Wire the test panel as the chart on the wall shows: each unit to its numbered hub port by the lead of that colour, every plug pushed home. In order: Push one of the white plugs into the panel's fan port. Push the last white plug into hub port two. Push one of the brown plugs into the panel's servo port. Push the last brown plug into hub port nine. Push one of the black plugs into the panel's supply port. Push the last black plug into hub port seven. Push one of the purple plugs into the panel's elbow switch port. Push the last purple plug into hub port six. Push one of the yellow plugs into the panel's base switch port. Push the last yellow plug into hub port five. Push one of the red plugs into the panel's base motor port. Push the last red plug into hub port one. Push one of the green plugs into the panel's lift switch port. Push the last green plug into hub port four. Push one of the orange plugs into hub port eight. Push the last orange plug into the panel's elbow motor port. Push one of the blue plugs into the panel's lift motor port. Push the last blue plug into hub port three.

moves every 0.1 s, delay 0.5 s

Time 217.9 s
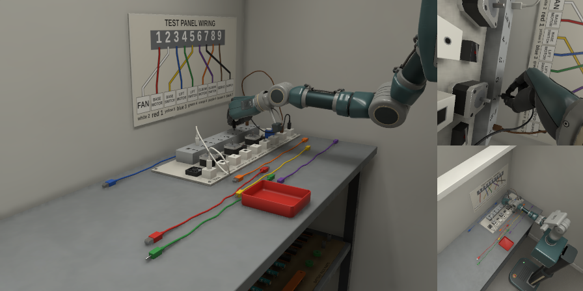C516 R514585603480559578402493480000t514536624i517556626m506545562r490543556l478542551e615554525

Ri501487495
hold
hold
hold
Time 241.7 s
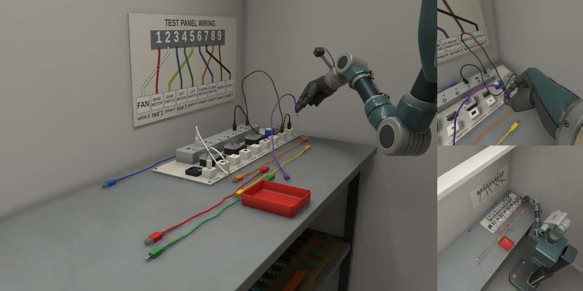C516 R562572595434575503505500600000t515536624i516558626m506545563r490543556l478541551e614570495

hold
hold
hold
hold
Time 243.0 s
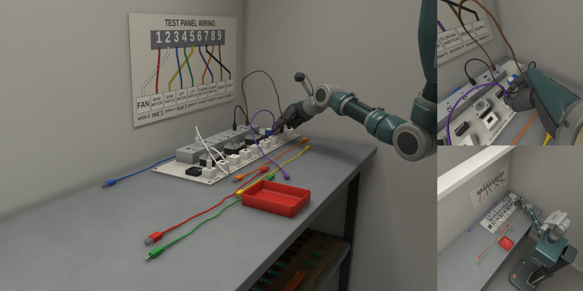C516 R549587596429570507510500600000t516536624i516558626m506545563r490543556l478541551e624570497

R500502499
R500504499
R500505498
R500506498
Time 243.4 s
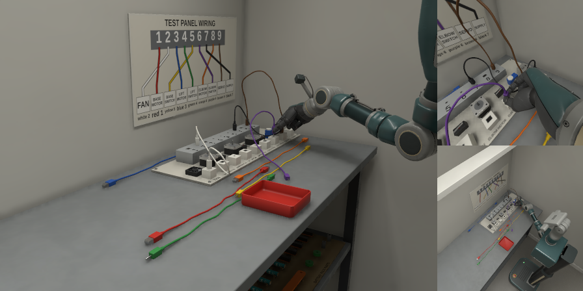C516 R549588596429570507510500600000t516536624i516558626m506545563r490543556l478541551e625570497

hold
hold
Rt500514495i502485494
R500506498501500500500t501519493i503480492
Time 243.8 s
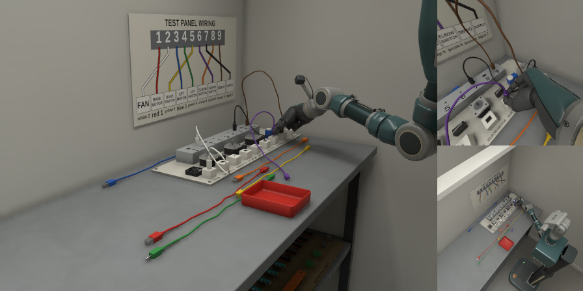C516 R549589596429570507510500600000t517536624i516558626m506545563r490543556l478541551e625570497

R500508497503500499500
R500509496503500499500
R499510497503500499500i503480492
R500511497
R500511497t499519493
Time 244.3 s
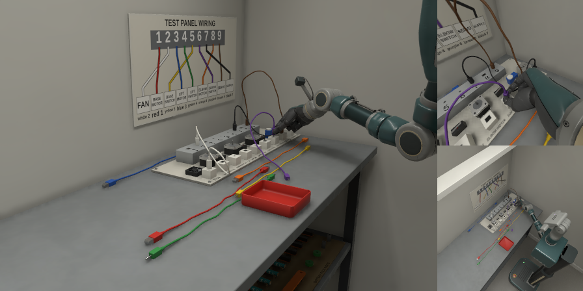C516 R549589596429570507510499600000t517536624i516558625m506545563r490543556l478541551e625570497

R499509498
R499509497
hold
hold
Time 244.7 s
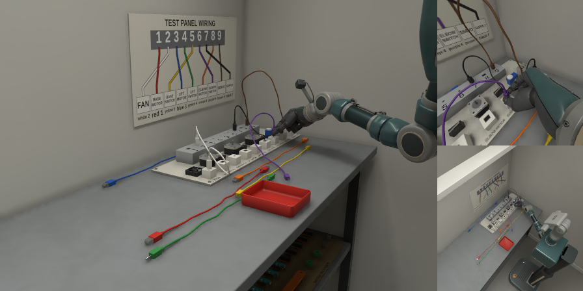C516 R549591596429569512510494599000t518536624i516557625m506545563r490543556l478541551e625571495

R499506498t499510497i502490497
R499502498t499500500i499500500
R499501498t500499500i499501500
R499500498t500498500i499501500
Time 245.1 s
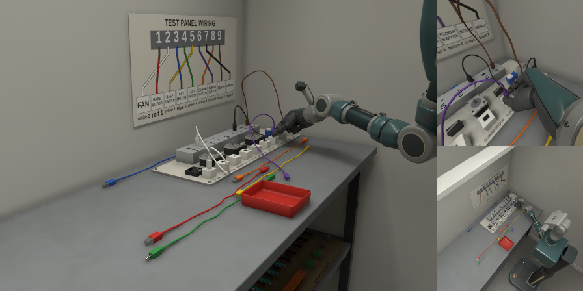C516 R549591596429569512510493599000t518536624i516557625m506545563r490543556l478541551e625571495

R500498498t500498500i500501500
Rt500497500i500502500
Rt499495500i499506499m500498503r500499504l500500502
Rt498496500i499506499m500499504l500499503
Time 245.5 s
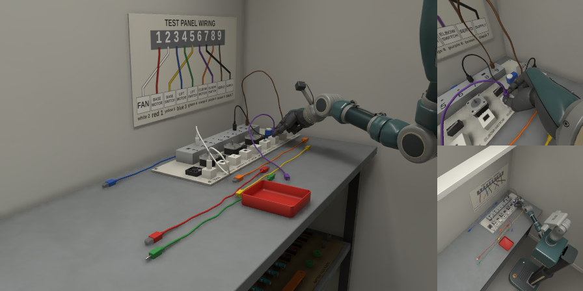C516 R550591596429570511510494599002t518535624i516558626m506545563r490543556l478541551e625571495

Ri499504500m500499508r500498507l501498506
R501498499t498498500i500502500m500501505r500500504l501499503
R508492498t499498500m500500503r500501503
R515484496499499500500m500500502r500500502l500500502
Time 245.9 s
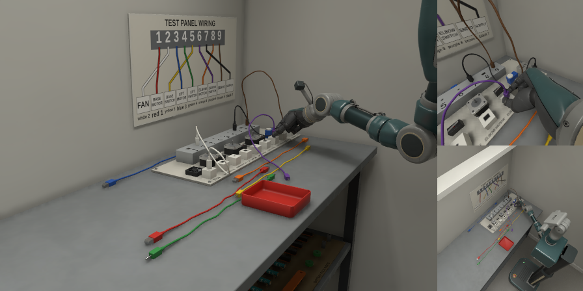C516 R549591595429570511510494599006t518532624i516561626m506545563r490543556l478541551e625571495

R521478490498495499500m500500502r500500502
R521477482498489497500
R512483472499482495500m500500502r500499501l500500502
R502492463499476494500m500500502r500499501
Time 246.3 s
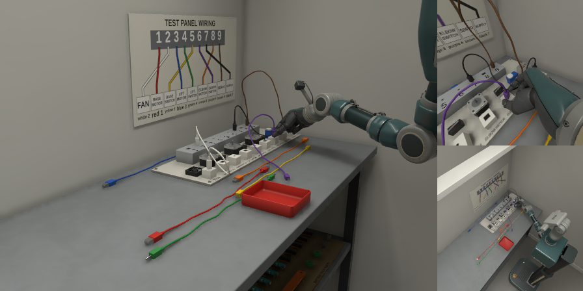C516 R550591595429570511510495599011t515529624i515566625m507544570r490541562l478540556e626571495

R495498459499473493500l501500501
R492500459500472493500m500500502r500499501l501500501
R490501459501472493500
R490501459502472493500
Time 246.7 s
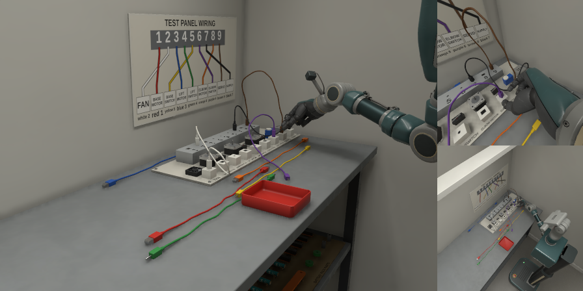C516 R558582590431572502499496600013t515528624i515566625m507544572r490542564l478540558e640568498

R490501458503472494500
R491501458504472495500
R491501458504472495500
R490501458505472495500
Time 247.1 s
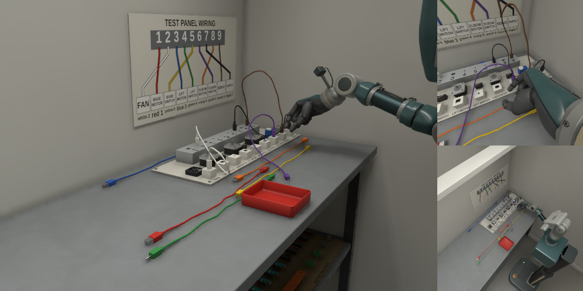C516 R556581572444579476460499592012t515527624i515566625m507543574r490540566l479539559e652562505

R490501457506473496500
R490502457506473497500
R491503459506473498500e490498510
R492503464506475499500e488500508
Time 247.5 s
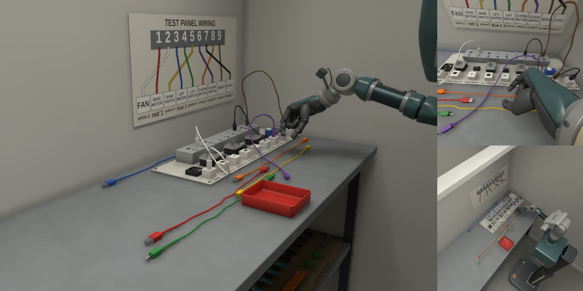C516 R553582553464585462426500567012t515527624i515566625m507543574r490540566l479539560e656557512

R494507472505479499500
R496510482504483500500
R498510491503487500500
R499509496502492500500
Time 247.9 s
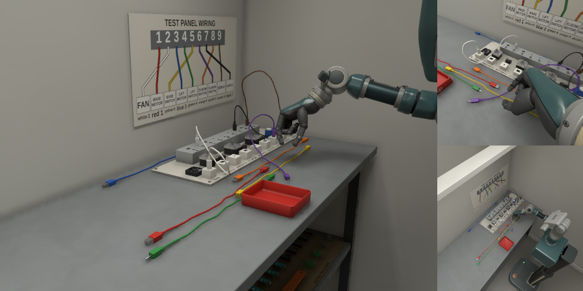C516 R549584535487590460405500532012t515527624i515566625m507543574r490540566l479539560e653555517

R500506498501496500500
hold
hold
R500502496496501500500
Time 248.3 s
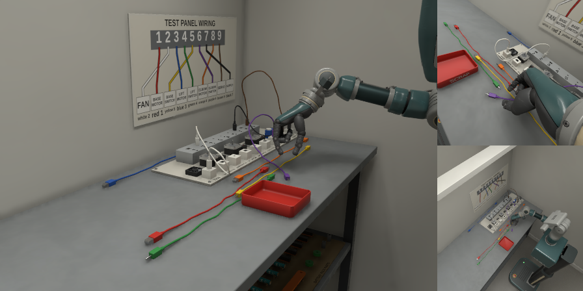C516 R547587525499593464400500503012t515527624i515566625m507543574r490540566l479539560e649555520

R499505493492501500500
R498509490487501500500
R497511488483501500500
R497514487482501500500
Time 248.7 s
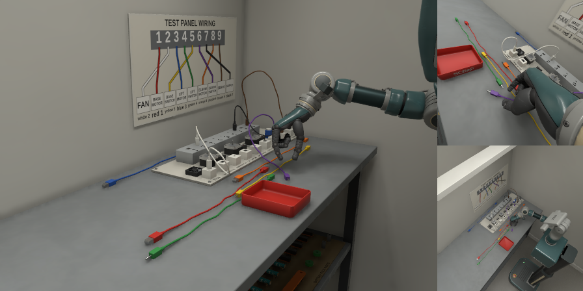C516 R547589525501594466400500497012t515527624i515566625m507543574r490540566l479539560e648555520

R498516489485500500500
R499515492491500500500
R500513496496500500500
R501508498
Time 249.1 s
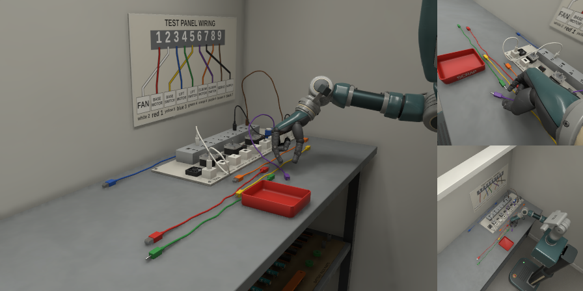C516 R546592521501588452400500498012t515527624i515566625m507543574r490540566l479539560e646558517

hold
hold
R500499498t499505500i500496500
R500498498
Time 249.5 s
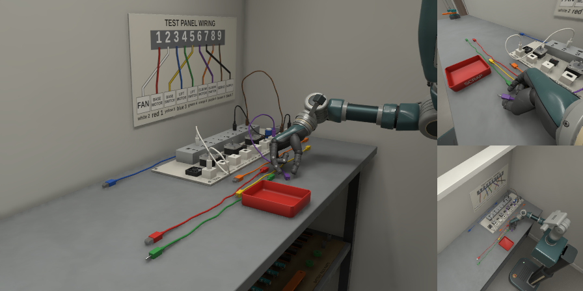C516 R545598517501577436400499499012t515527624i515566625m507543574r490540566l479539560e643560514

Ri500496500
Rt500504500i501496500
R501499499t500504500i501496500
Rt500504500i501496500
Rt500505500i500496500
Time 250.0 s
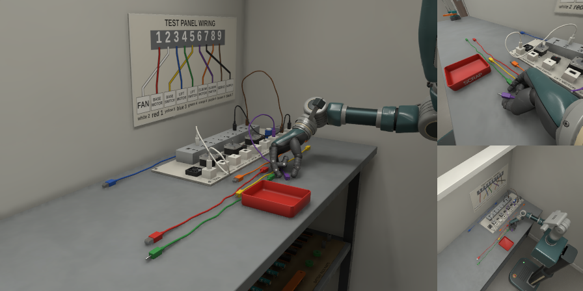C516 R545599517501577436400500498010t516529624i515565625m507543574r490540566l479539560e643560514

Rt500502499i500498499
Rt501507497i501493497m500500498r500500498l500500499
R500499499t501511496i502489496m500500497r500500497l500500497
R500495499t501512496i502488496l501500497
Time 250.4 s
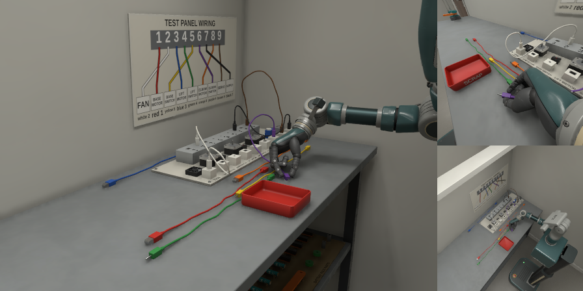C516 R546599517501577436400500499002t515534625i516560625m507543574r490540566l479539560e643560514

R500491499m500500497r500500497
R500493499m500500497r500500497l501501498
Rm500500497l500500498
R500499498t501512496m500500497r500500497l500500498
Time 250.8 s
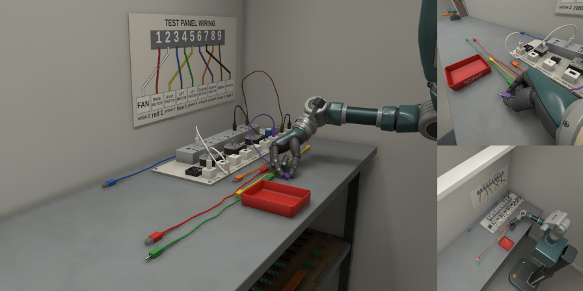C516 R546599517501577436400500499000t515536624i516559625m507544574r490540565l479539559e643560514

Rm500500497r500501497l500500498
R501498499
R500492500501500500500m500500497r500501498l500501498
R498484502503500500500
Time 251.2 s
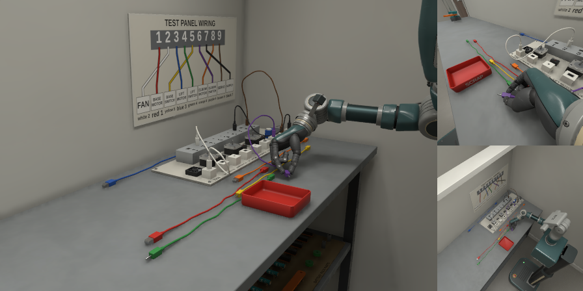C516 R545597517501577436400500499000t515536624i516558625m507544570r490540561l479540556e643560515

R493480509509499500500m500500497r500501498l500501498
R489479516516498500500
R485478521522497500500
R482476525525497501500m500501499r500501499l500501499
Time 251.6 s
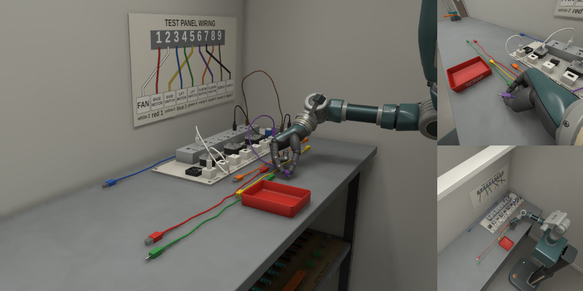C516 R546596517501577436400500498000t515536624i516558625m507544567r490541559l479540553e643559516

R481476527527497502500
R481477526528497502500
R482477526528496502500
R482477527528496503500
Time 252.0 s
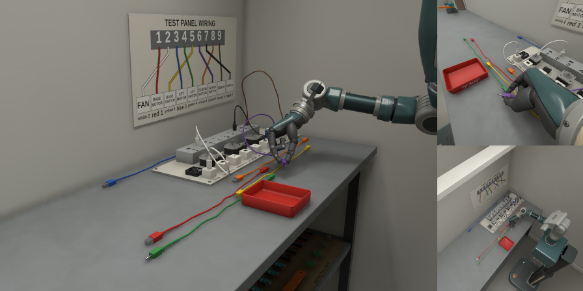C516 R542588523502587450400500496000t515536624i516558625m507544564r490542557l478541551e640556522

R482478527528497503500
R481479526528497504500
R481479526528496504500
R482480527528496504500
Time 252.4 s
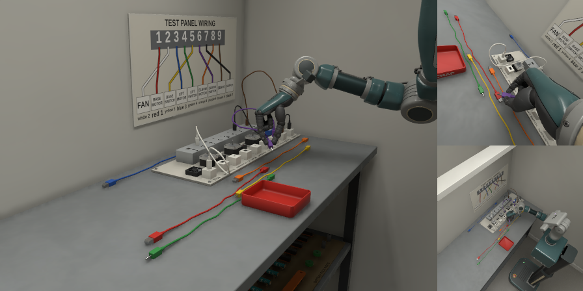C516 R534579536501599489400500492000t515536624i516558625m507545563r490542556l478542551e634550530

R482482530527496505500
R482487533527497505500
R481499540524497505500
R482512546519497504500
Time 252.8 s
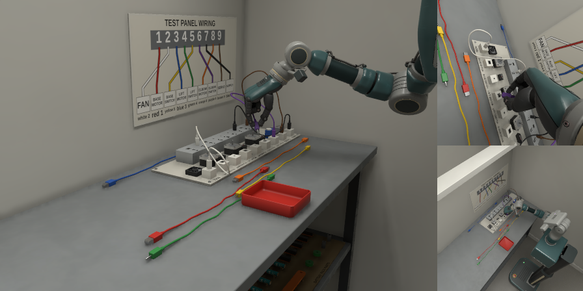C516 R525569550496595531401500487000t515536624i516558625m507545563r490542556l478542551e628546535

R486524546511498502500
R490532542505499501500
R494533534t502511496r499501500
R496528526
